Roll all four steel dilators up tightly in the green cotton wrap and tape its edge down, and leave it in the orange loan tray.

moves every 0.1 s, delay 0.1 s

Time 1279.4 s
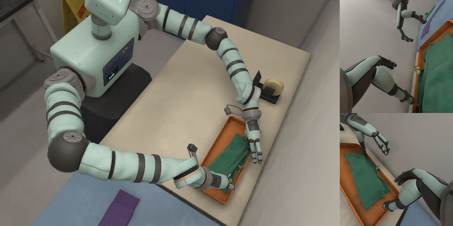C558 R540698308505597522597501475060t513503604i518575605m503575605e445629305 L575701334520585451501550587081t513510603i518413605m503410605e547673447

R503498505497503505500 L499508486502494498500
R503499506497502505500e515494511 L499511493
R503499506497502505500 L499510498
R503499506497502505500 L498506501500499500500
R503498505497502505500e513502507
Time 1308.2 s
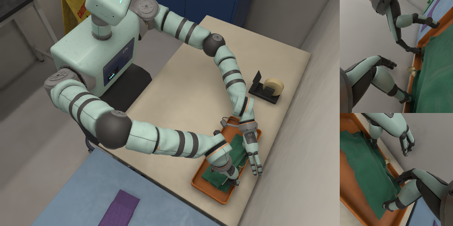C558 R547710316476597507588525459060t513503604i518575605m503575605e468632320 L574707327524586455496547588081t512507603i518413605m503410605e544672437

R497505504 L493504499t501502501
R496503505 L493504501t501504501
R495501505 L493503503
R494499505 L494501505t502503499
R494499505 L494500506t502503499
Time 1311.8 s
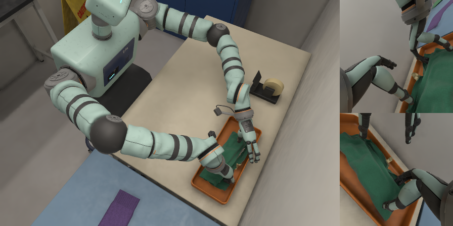C558 R545713319482597516588523459060t513503604i518575606m503575605e465632317 L568699336511594468469534589081t513511603i518413605m503410605e548665445

R498499501502501499500 L497498507504494508500
R499498500502500499500 L497498508504494508500
R499498500502500499500 L497497508503493508500
R499499500502501498500 L497497507503493508500
L497498507504494508500
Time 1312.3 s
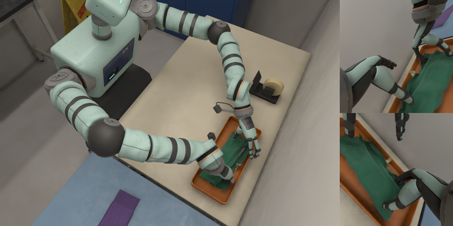C558 R545714319484597519588523459060t513503604i518575606m503575605e464633316 L567699340501597474455524586081t513511603i518413605m503410605e548663445

R499498501501501499500 L497498507504494508500
R499498501502501499500 L497498507503493508500
R498498501502500499500 L497498507503493508500
R498498501502500498500 L497498507504494508500
L497497508504494508500
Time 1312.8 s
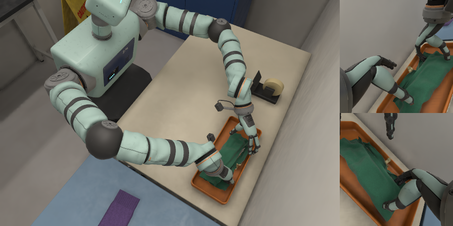C558 R545713319486596523588523459060t513503604i518575606m503575605e463633314 L565699343488597480442510581081t513511603i518413605m503410605e548661445

R499499500502500499500 L498497508504493508500
R499499500502501499500 L498498508504493508500
R499499500502501499500 L497499507503494507500
L497498507503494507500
R499498501502500499500 L497499507503494507500
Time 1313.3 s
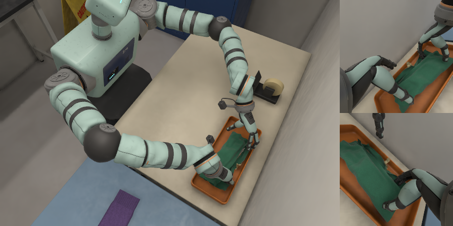C558 R545714319488596526588522459060t513503604i518575606m503575605e461634313 L564699347476596484432495573081t513511603i518413605m503410605e548659446

R499498501502501498500 L498501506503494507500
L498503505503495506500
R498498500501500499500 L498507504502496505500
R498498500502500499500 L498512502501497504500
R499499501502501499500 L499514500
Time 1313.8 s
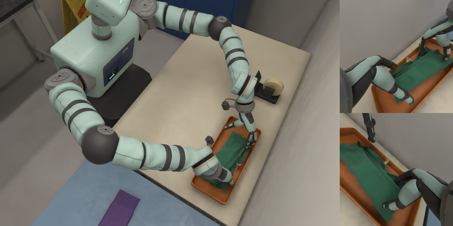C558 R545713319490595529588522459060t513503604i518575606m503575605e460635312 L563701349466593485426483565081t513511603i518413605m503410605e548658446

R499499501502501499500 L499513499
R499499501502500499500 L499508500
R499498501501500499500
R499498501501500498500
R499498501502501498500
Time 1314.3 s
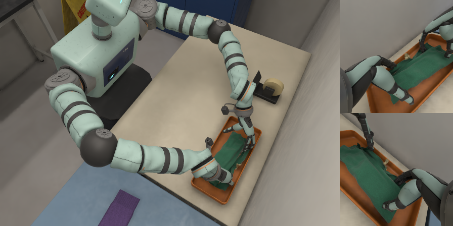C558 R545714319493594533589521459060t513503604i518575606m503575605e459636310 L563707349465593485426483565081t513511603i518413605m503410605e548662445

hold
R499499500501500499500
R499499500502500499500
hold
R498498501501501499500
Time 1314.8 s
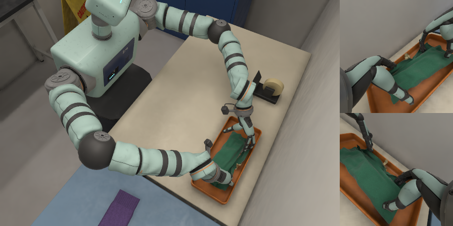C558 R545714319494593536589521459060t513503604i518575606m503575605e458637309 L563707349465593485426483565081t513511603i518413605m503410605e548662445

R499498501501501499500
R499499501502500499500
R499499501502500499500 L499498501
hold
R498500501501500499500
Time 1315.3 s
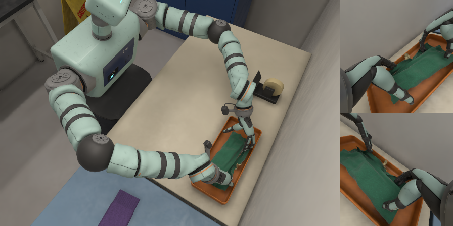C558 R545714319496592538589521459060t513503604i518575606m503575605e457638308 L563706349465593485426483565081t513511603i518413605m503410605e548662445

R498502501
R499502501
hold
hold
L500504500
L500509499
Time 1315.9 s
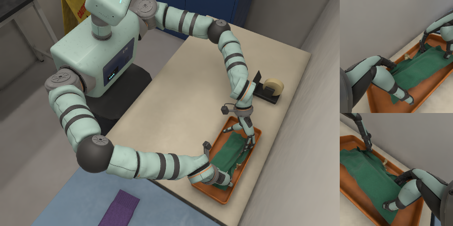C558 R545715319497592539589520459060t513503604i518575606m503575605e457639308 L563706349465593485426483565081t513511603i518413605m503410605e548662445

L500511498
Rm500502501 L501510499
L500509500
L499507500500500500500
L499505501
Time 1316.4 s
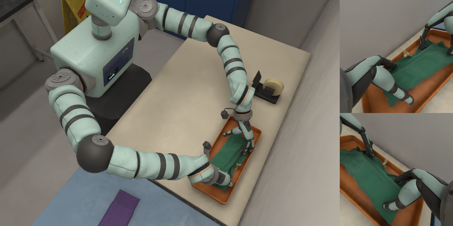C558 R545715319497592539589520459060t513503604i518575606m504575605e457639308 L563713348465593485426483565081t513511603i518413605m503410605e547666443

L500504501
L500502501
Rm500502500
Rm500502500
hold
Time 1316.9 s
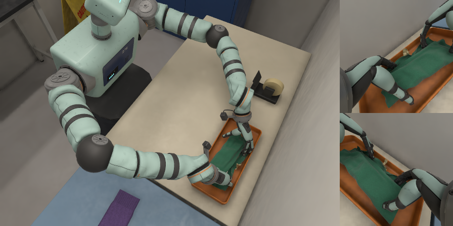C558 R545715319497592539589520459060t513503604i518575606m504575605e457639308 L564714348466593485426483565081t513511603i518413605m504411605e547666443

Li500496499
Li501501500
hold
L499501501i500506502
Rm500503500 Li500507502
hold
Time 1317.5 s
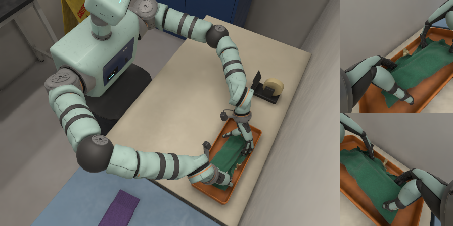C558 R545715319497592539589520459060t513503604i518575606m504575605e457639308 L564714348466593485426483565081t513511603i519415605m504411605e547666443

Li500501500
Li500500499
Li500499499
Li500502500
Li499505501
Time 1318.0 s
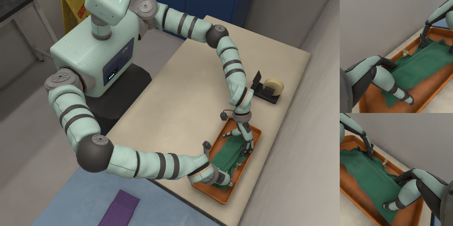C558 R545715319497592539589520459060t513503604i518575606m504576605e457639308 L564714348466593485426483565081t513511603i518418606m504411605e547666443

Rm499502501 Li499506501
Li499506501
Li500505500
R499500501 Li500505500
Li501504500
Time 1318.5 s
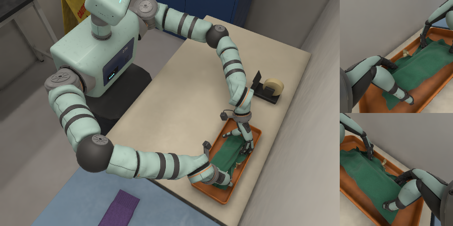C558 R545715319497592539589520459060t513503604i518575606m503576605e457639308 L564714348466593485426483565081t513511603i518424606m504411605e547666443

Ri500497499 Li501504500
Ri500491500 Li501504500
Ri500491500 Li500504500
Ri500492500
Ri500491499 Li499501500m499500500
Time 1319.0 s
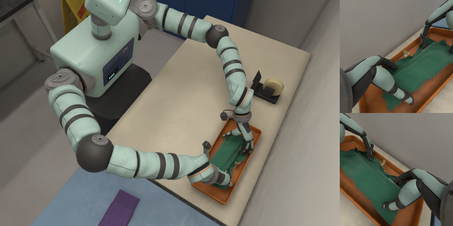C558 R545715319497592539589520459056t513503604i518568606m503576605e457639308 L564714348466593485426483565079t513511603i519428606m504411605e547666443

Ri500491499
Ri500492499
Ri500494499 Li500503500m499499500
Ri500495500
hold
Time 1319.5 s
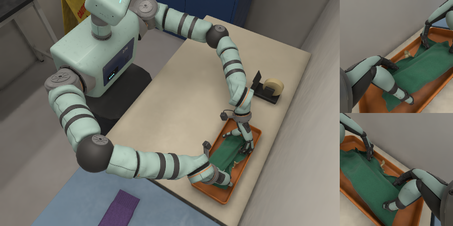C558 R545715319497592539589520459051t513503604i518559605m503575605e457639308 L564714348466593485426483565078t513511603i518429606m504411605e547666443

hold
Ri499501501
Ri499505501 Lm499500500
Ri498508501 Lt501494502
Ri500505500
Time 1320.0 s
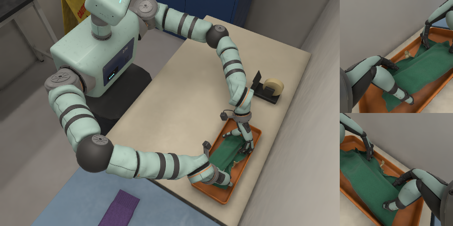C558 R545715319497592539589520459052t513503604i517560606m503576605e457639308 L564714348466593485426483565078t513511603i518430606m504411605e547666443

Ri501501499 Lt502483504i500501500
Ri501498499 Lt501484503
Lt501484502
Ri500498500 Lt502483501m500501501
Ri500499500 Lt502484500
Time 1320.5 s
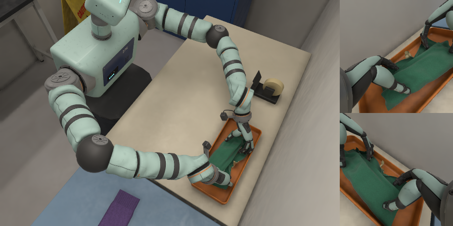C558 R545715319497592539589520459053t513503604i518562605m503576606e457639308 L564714348466593485426483565059t515492607i518429606m504411605e547666443

Lt501485500
Lt500485500
Lt499486499
Rm500502500 Lt497486499
hold
